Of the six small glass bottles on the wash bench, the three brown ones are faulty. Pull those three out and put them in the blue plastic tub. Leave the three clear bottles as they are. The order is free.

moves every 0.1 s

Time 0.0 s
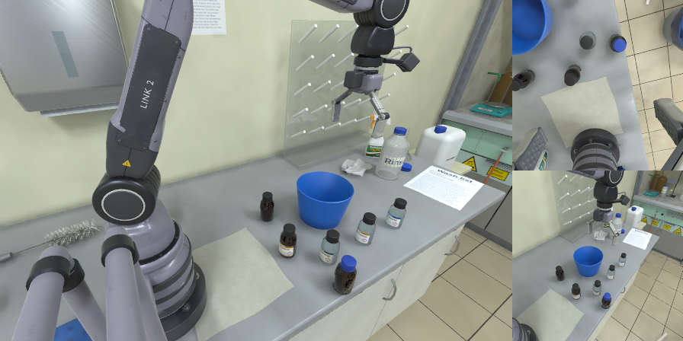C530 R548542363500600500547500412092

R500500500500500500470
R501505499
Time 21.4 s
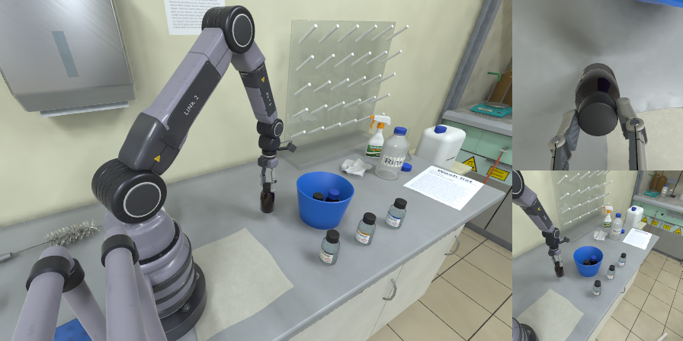C530 R512607418500600500568500427034

R507444503501476500500
R519449505500472500500
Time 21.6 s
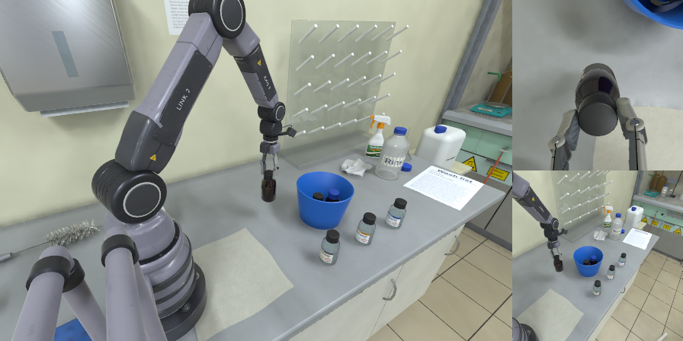C530 R513596419500600500579500439034

R532457508500471500500
R543468511500471500500
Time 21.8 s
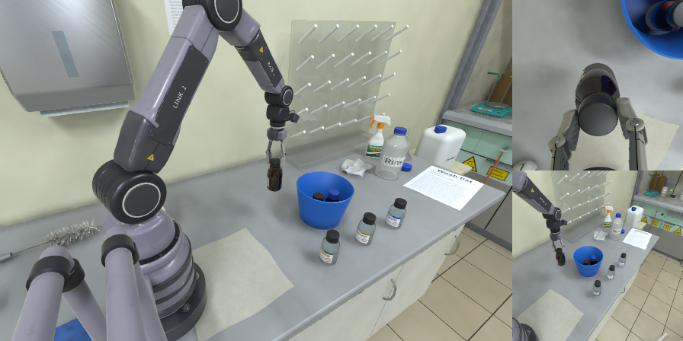C530 R520586420500600500590500457034

R549478513500471500500
R553487514500471500500
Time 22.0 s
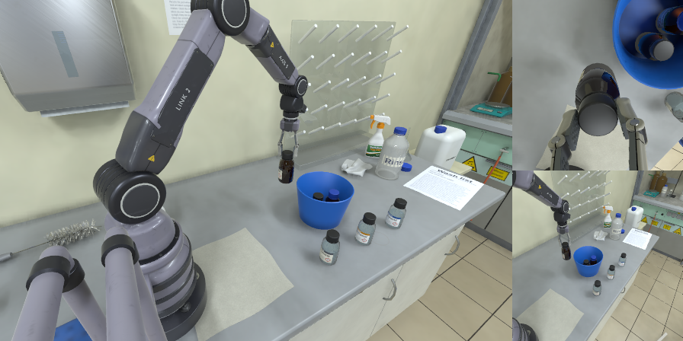C530 R530581423500600500597500476034

R554494515500472500500
R554500515500478499500
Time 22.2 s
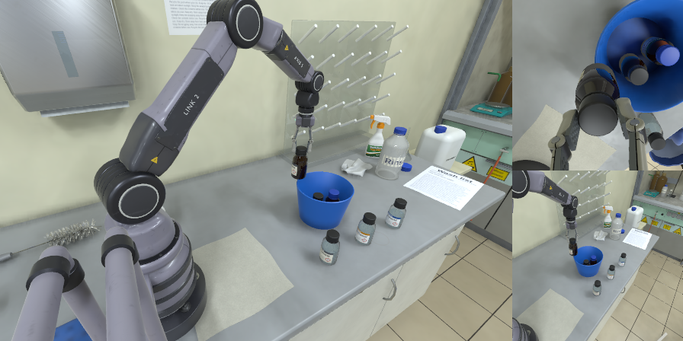C530 R541580426499600500600501496034

R550504514501485499500
R537508510501492500500
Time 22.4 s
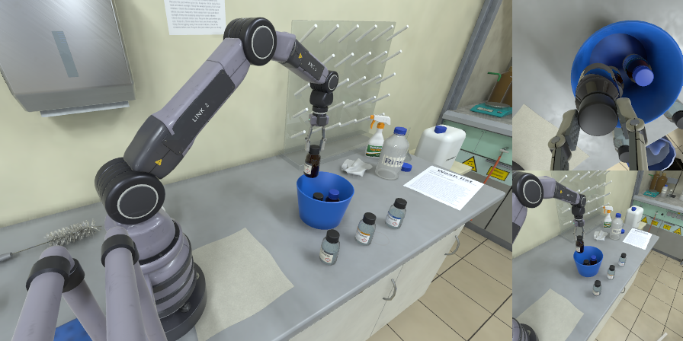C530 R549580428500600499600500506034

R523509506
R511506503
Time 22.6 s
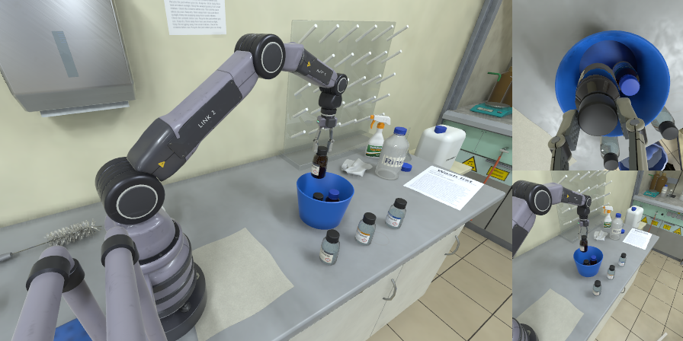C530 R557583429499600500599501511034

R504502501500500499500
hold
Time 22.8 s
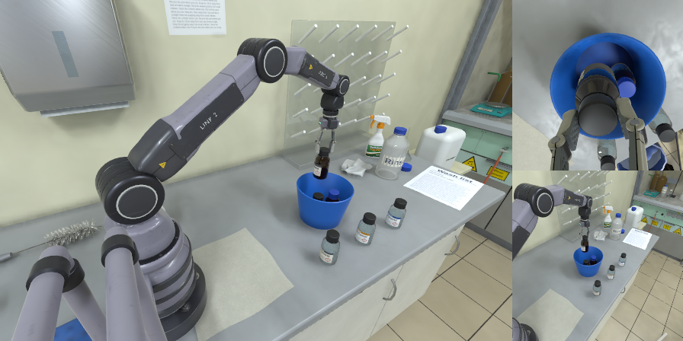C530 R558583430499600500599501511034

hold
R499506501
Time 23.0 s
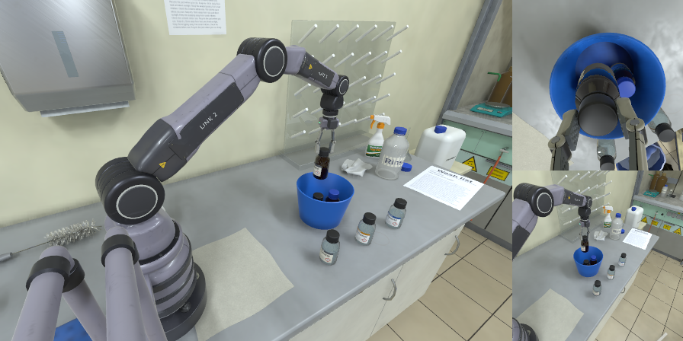C530 R558583430500600500599500511034

R500515500
R500527500
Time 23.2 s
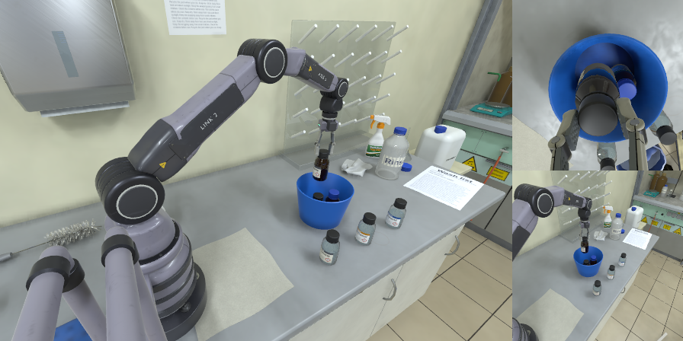C530 R558586430500600500599500511034

R500536500
R499541500
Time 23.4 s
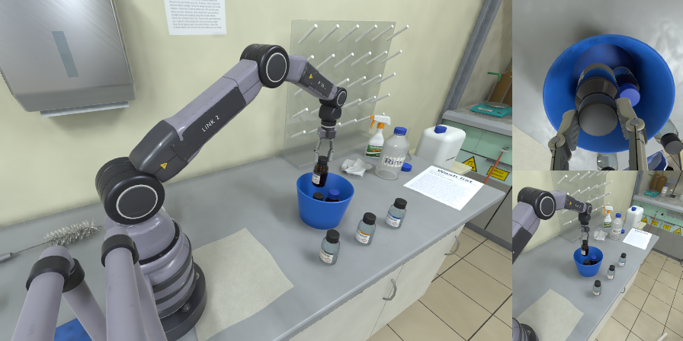C530 R558593430500600500599500511034

R499542500
R499542500
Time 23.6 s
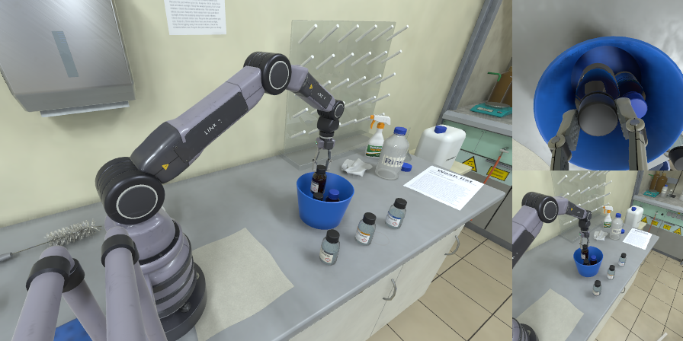C530 R558602430500600500599500511034

R500539500
R500532500
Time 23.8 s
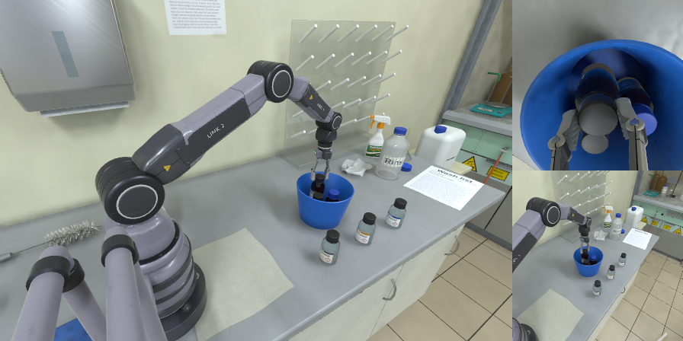C530 R558611430500600500599500511034

R500523500
R500515500
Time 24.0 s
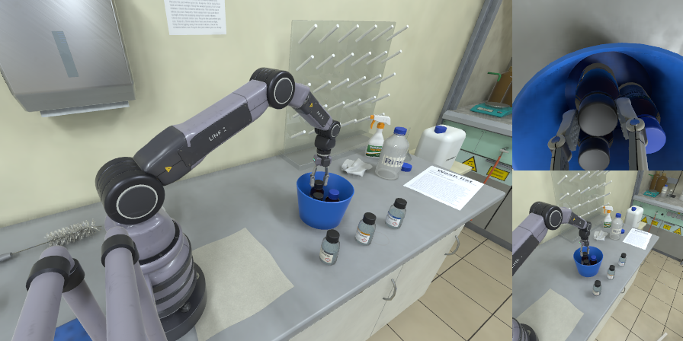C530 R558616430500600500599500511034

R500509500
hold
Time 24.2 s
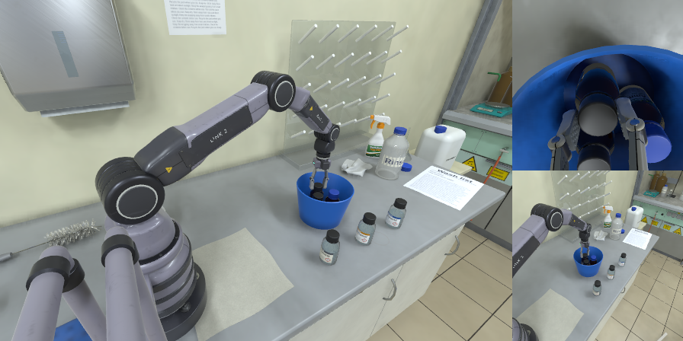C530 R558619430500600500599500511034

hold
hold
R500500500500500500528
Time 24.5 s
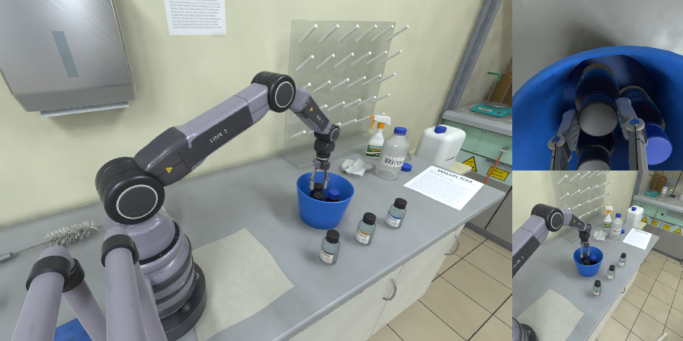C530 R558619430500600500599500511034

hold
hold
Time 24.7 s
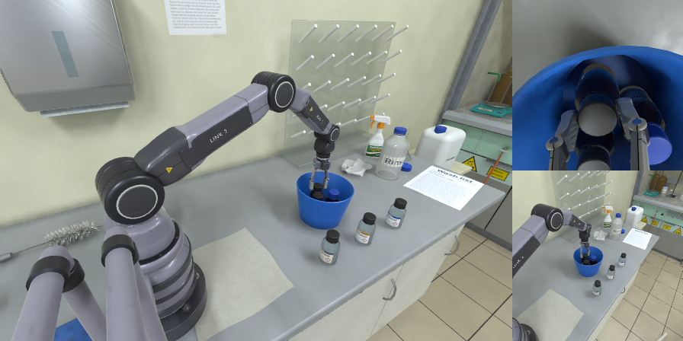C530 R558619430500600500599500511040

hold
hold
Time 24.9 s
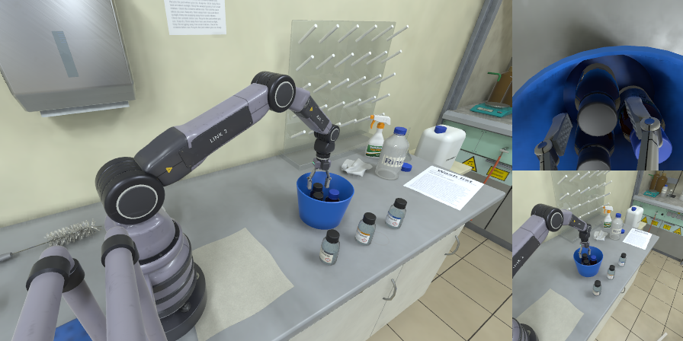C530 R558619430500600500599500511056

hold
hold
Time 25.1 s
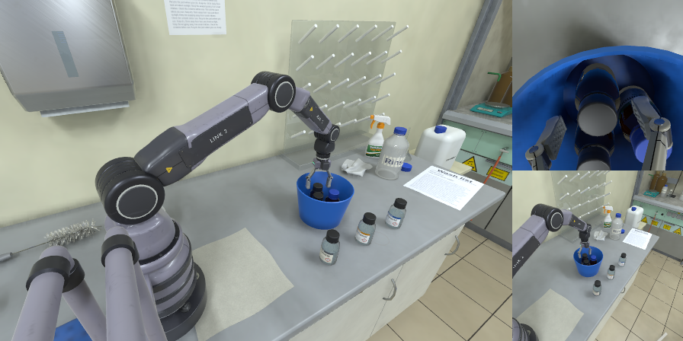C530 R558619430500600500599500511062

hold
R500496500
R500488499
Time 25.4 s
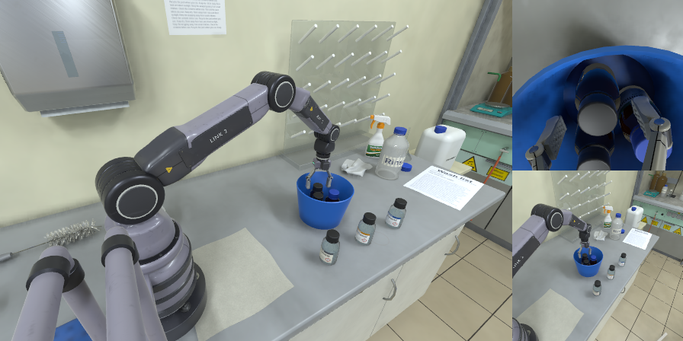C530 R558618430500600500599500511062

R500475499
R500461500
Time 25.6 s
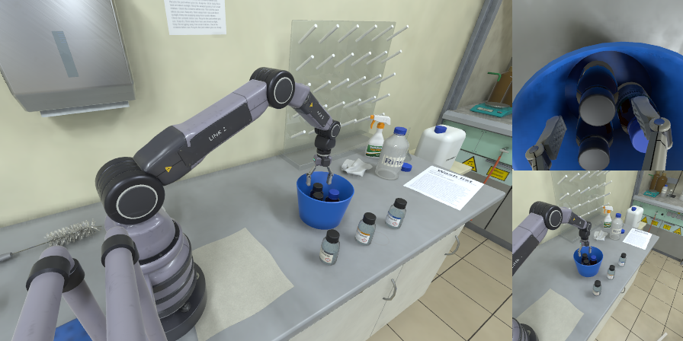C530 R558614430500600500599500511062

R497451498
R492447494
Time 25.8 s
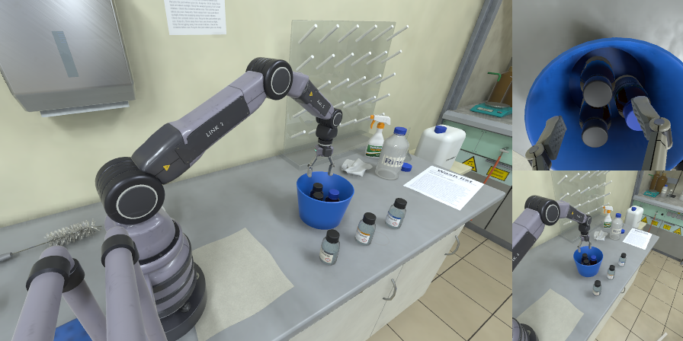C530 R557604429500600500599500511062

R486449489
R480454486
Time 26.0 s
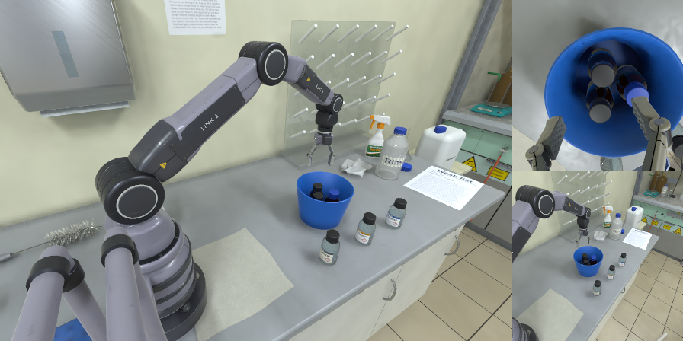C530 R555593427500600500599500511062

R480463486
R484475489
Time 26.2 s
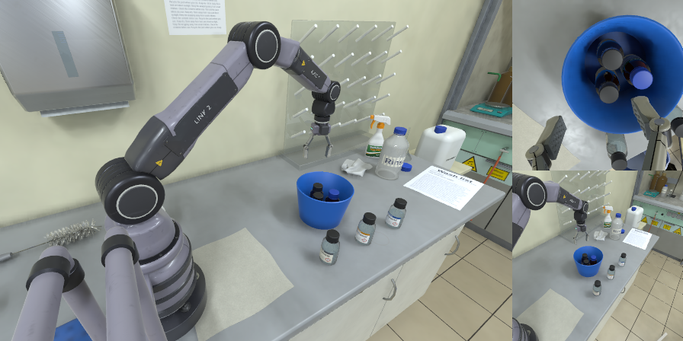C530 R551586425500600500599500511062

R490487493
R496495497
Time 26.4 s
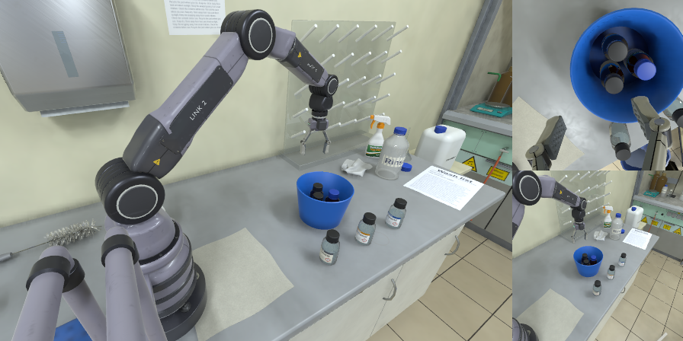C530 R548581423500600500599500511062

R499499499
hold
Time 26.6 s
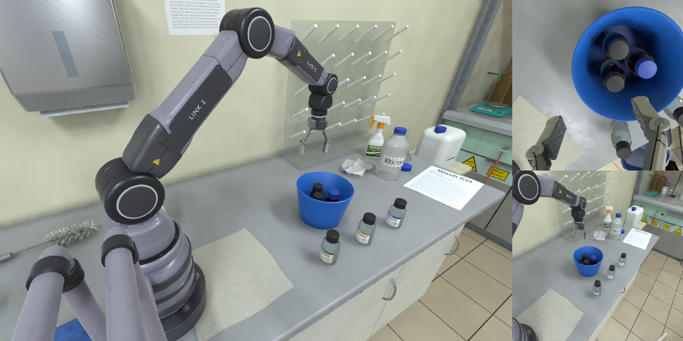C530 R547581423500600500599500511062

hold
hold
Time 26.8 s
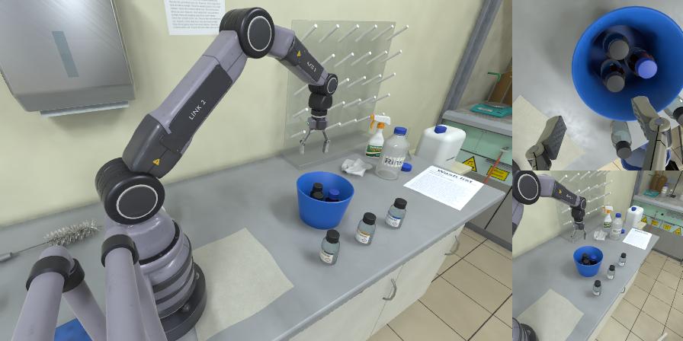C530 R547581422500600500599500511062

hold
hold
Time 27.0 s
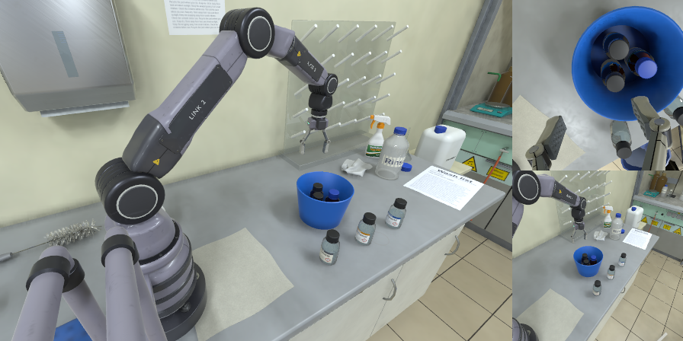C530 R547581422500600500599500511062

hold
hold
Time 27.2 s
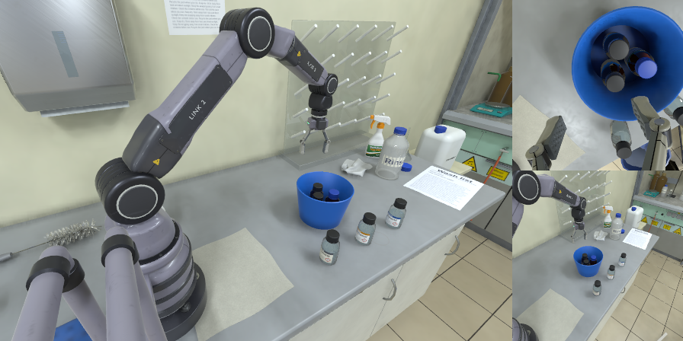C530 R547581422500600500599500511062

done
